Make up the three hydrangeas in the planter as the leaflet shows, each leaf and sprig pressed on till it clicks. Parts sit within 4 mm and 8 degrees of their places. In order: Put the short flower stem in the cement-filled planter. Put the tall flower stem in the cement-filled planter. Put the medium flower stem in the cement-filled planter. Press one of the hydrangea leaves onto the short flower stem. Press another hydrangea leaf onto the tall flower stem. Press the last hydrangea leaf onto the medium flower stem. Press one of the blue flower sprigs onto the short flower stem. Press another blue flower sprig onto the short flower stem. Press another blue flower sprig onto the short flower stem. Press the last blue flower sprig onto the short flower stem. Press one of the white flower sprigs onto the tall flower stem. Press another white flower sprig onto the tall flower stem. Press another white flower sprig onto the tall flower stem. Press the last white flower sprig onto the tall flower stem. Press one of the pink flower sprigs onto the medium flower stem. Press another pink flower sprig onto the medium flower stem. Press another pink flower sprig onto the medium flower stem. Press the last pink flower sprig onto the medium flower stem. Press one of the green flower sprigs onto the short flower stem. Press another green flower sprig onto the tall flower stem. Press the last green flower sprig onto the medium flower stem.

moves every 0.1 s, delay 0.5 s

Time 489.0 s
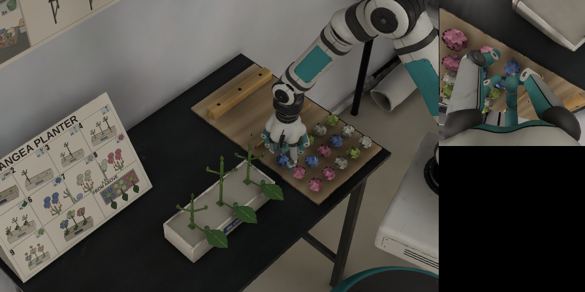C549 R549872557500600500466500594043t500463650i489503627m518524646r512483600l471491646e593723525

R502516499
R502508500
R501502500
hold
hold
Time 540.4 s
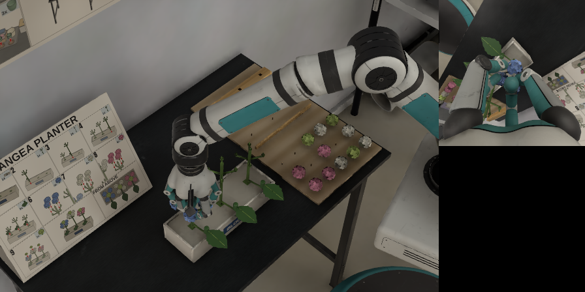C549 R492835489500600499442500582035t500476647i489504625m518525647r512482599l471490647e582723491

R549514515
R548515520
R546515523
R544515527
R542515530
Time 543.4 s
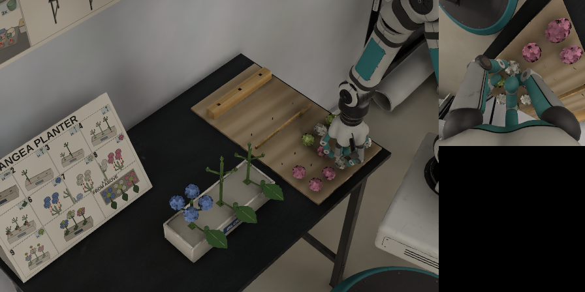C549 R590872554500600499443500582035t500476647i489504625m518525647r512482599l471490647e612714526

hold
hold
hold
R501500500
Rm498497500l503502500
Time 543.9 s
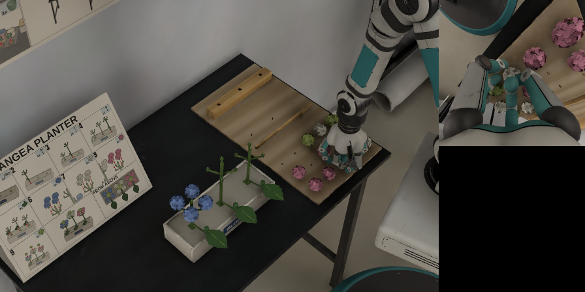C549 R590880554500600500443500582035t500476647i489504625m518525647r512482599l471490647e607719532

hold
Rm498497500
Rl504501500
hold
Rm499498499l504501499
Rm498497499l505502498
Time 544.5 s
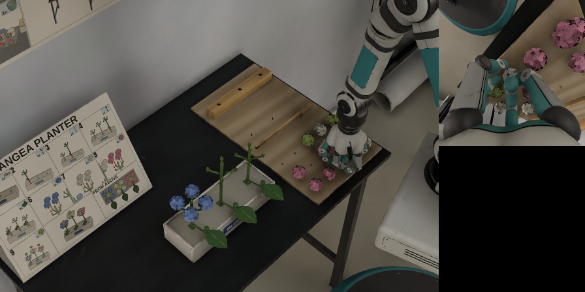C549 R590880553500600500443500582034t500476647i489504625m517524647r512482599l472491647e607719532

Rl506502498
Rm497496499l506503497
Rm496496499
hold
Rm495497498l505504498
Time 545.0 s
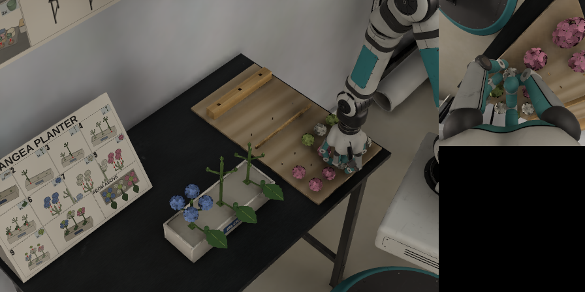C549 R590880553500600500443500582033t500476647i489504625m516522647r512482599l475492647e607719532

hold
hold
hold
R500500499
hold
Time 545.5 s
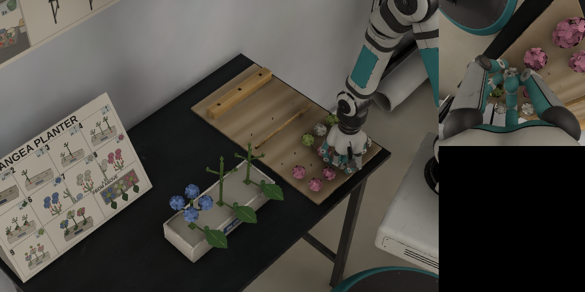C549 R590880554500600500443500582033t500476647i489505625m516522648r512482599l477492647e607719532

hold
hold
R500487500
R498475498
R490467491500498500500
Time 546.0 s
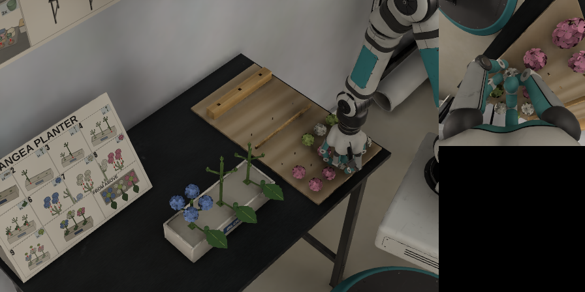C549 R590880553500600500443500582033t500476647i489505625m516522647r512482599l476492647e607719532

R480467483500496500500
R471468476500495500500
R466469472499495500500
R464469471499495500500
R464469471499494500500
R464469472499494500500
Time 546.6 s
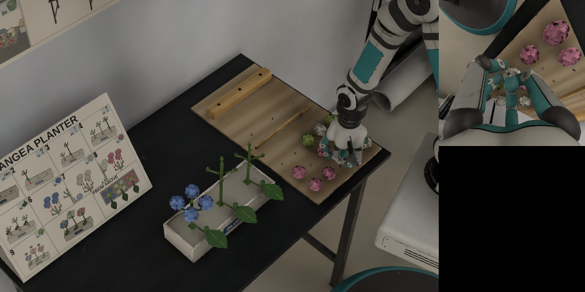C549 R588871552500600500443500582033t500476647i489505625m516523647r512482599l476492647e611714524

R464470472499494501500
R463470472499494501500
R461469474499494500500
R459470478499494500500
R457471482499494500500
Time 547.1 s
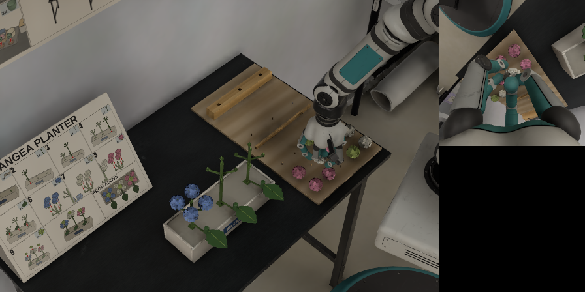C549 R568853536501600501434500575033t500476647i489505625m516523647r512482599l476492647e617706505

R454473487499495501500
R452474492499495501500
R452476498499495500500
R451477502500495500500
R453478503500495501500
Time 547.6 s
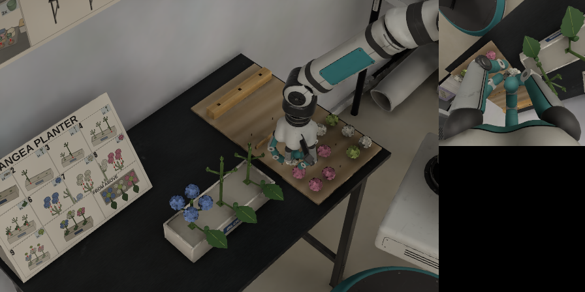C549 R547837523501600500426500567033t500476647i489505625m516523647r512482599l476492647e616706499

R457481503500495501500
R469489503500496501500
R481497502
R492500501500499501500
hold
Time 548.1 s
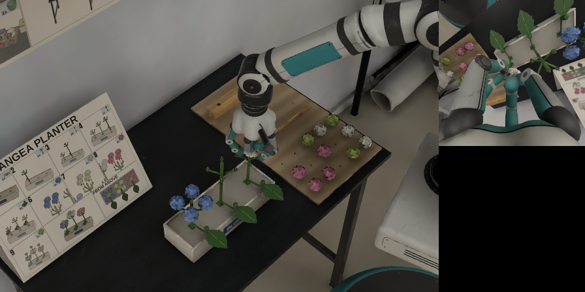C549 R520824521501600500420501560033t500476647i489505625m516523647r512482599l476492647e604710500

hold
hold
hold
hold
R502499501
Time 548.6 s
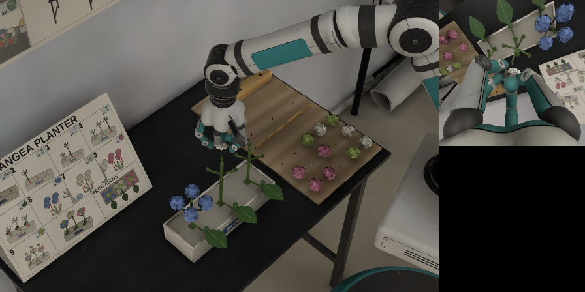C549 R508821522500600500417500556033t500476647i489505625m516523647r512482599l476492647e597714501

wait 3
R502507501
R502515501499500500500
R501518501
R501516501
R502513501
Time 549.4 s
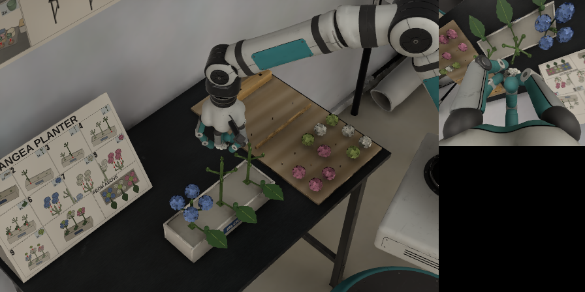C549 R508821522500600500417500556033t500476647i489505625m516523647r512482599l476492647e597713501

R502508500
R501503500
hold
hold
R501500503
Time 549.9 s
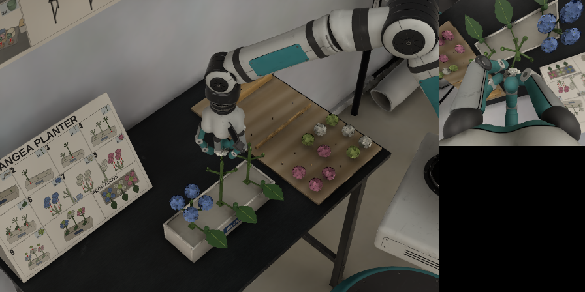C549 R508828522500600499417501556033t500476647i489505625m516523647r512482599l476492647e594715502

R500502504
R499502505
R500501504
R501502503
R501504501
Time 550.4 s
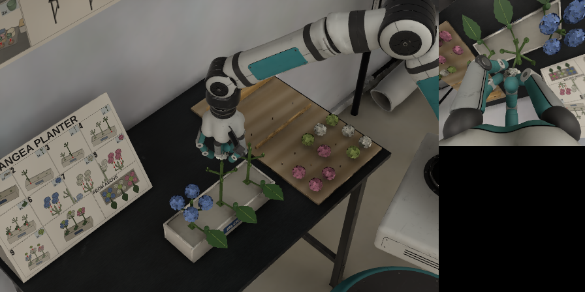C549 R508830522500600499417500556033t500476647i489505625m516523647r512482599l476492647e593716502

R501506500
R502509499
R502509499500500499500
hold
R502504499
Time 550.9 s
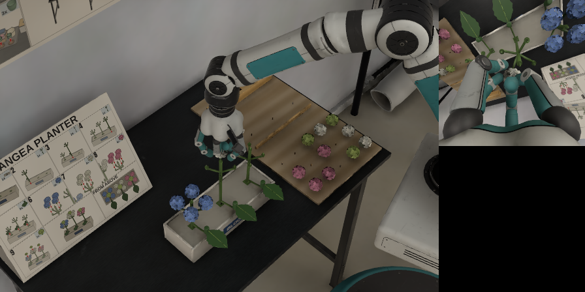C549 R507831524500600499417500556033t500476647i489505625m516522647r512482599l476492647e592717503

R502501499
R502499500
R502497500l505502498
R502497500
hold
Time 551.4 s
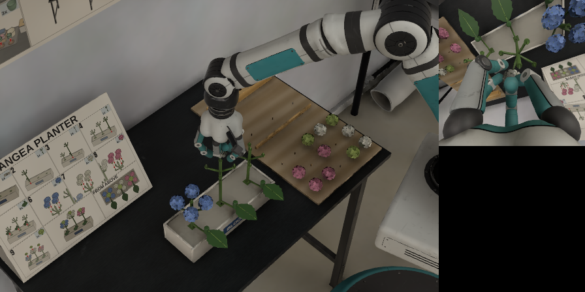C549 R507832525500600500417500556033t500476647i488505622m515522647r512482598l475493647e591717503

hold
hold
Rm502503500l497499500
hold
hold
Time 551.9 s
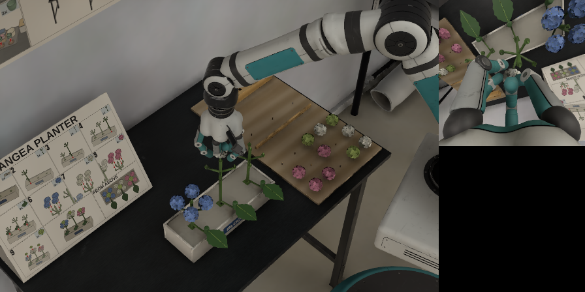C549 R507832524501600500417501556033t500476647i489505624m516523647r512482598l476492647e592717503

Rl497499500
hold
Rm500500499
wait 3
R502487500
R503475501
R509468505
R516471511
R527487518500497500500
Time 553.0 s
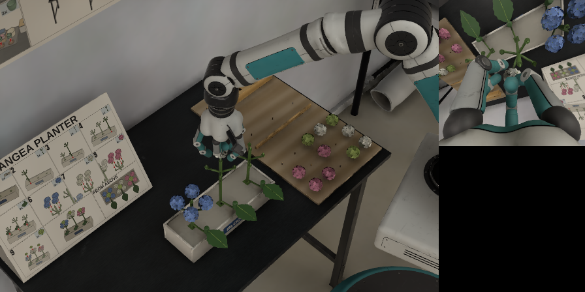C549 R507832524501600500417501556035t500476647i489505625m518525646r512482599l471491647e592717503

R536505524500494500500
R541517526500493500500
R542521527500494500500
R542523527500495500500
R541523527500495500500
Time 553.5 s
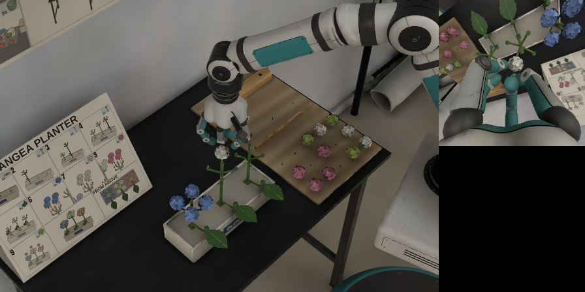C549 R510820526500600500417500556035t500476647i489504625m518525646r512482599l471491647e599713503

R541523527500495499500
R542522527501495499500
R542523527501495500500
R542523526500495500500
R542523526500495500500
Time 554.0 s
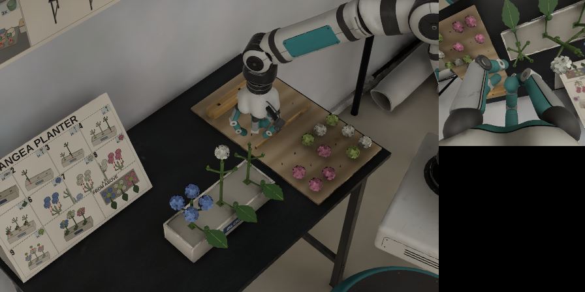C549 R531828540500600499412500547035t500476647i489504625m518525646r512482599l471491647e608709505

R542523527501494500500
R541523527501494500500
R541522527501495499500
R541522527501495499500
R542523526500495500500
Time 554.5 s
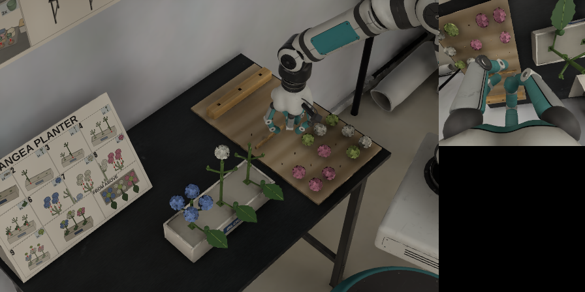C549 R553841553500600499408501538035t500476647i489504625m518525646r512482599l471491647e613709511

R542523526500495500500
R541523527501495500500
R540523526501495500500
R537522524501495499500
R527520517501496499500
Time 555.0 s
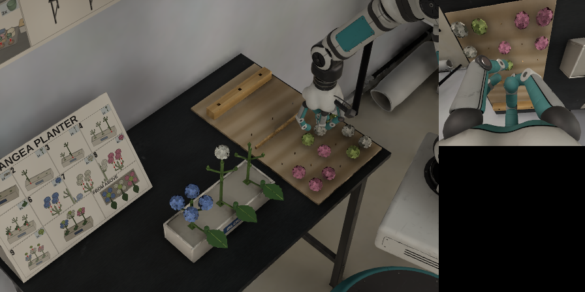C549 R577855569500600499404500527035t500476647i489504625m518525646r512482599l471491647e616712523

R516518510
R507511504
hold
hold
hold
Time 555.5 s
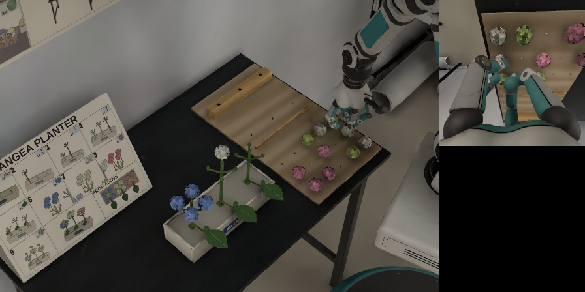C549 R598868582500600499402500518035t500476647i489504625m518525646r512482599l471491647e619718537

hold
hold
R500500499
hold
hold
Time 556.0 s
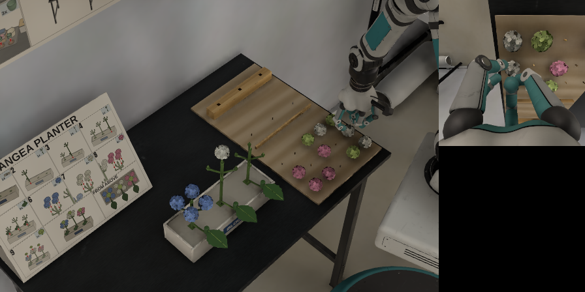C549 R601872584500600500402501517035t500476647i489504625m518525646r512482599l471491647e619719540

hold
R501507499
R501516500
R501519500500500501500
R501516500
R500509500
R500502499
hold
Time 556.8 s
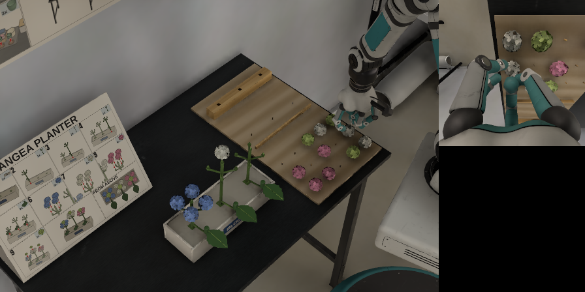C549 R600873583501600500402501518035t500476647i489504625m518525646r512482599l471491647e619720540

hold
Rm499497500l503501500
hold
Rl503501500
Rm498498500l504501499
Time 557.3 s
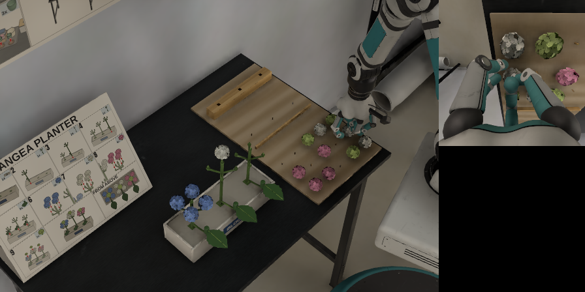C549 R600880584500600500402500518035t500476647i489504625m518525646r512482599l471491647e617724545

Rl504502499
Rm498498500
Rm497498500l503502500
Rl503502500
Rm496497499
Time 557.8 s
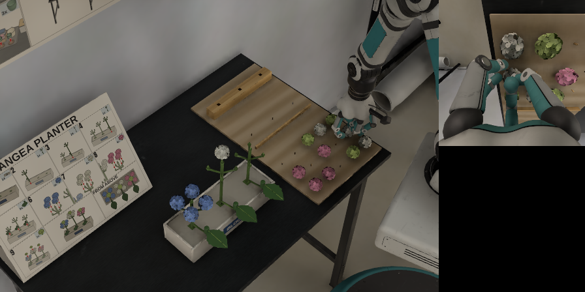C549 R600880583500600500402500518034t500476647i489504625m517523647r512482599l474491647e617724545

Rl505503498
Rm496496498l505504498
hold
R501498500
R501488500
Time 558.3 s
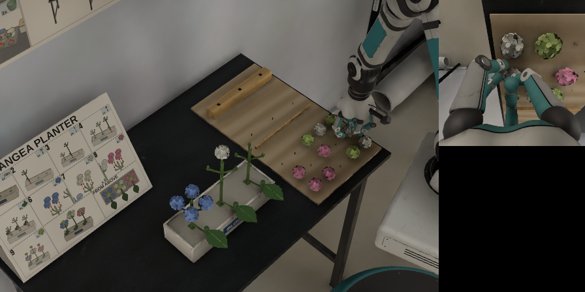C549 R600880583500600500402500518034t500476647i489504625m516523648r512482599l475492648e617724545

R499478498
R492472492500499500500
R483471484
R474473476
R467476471
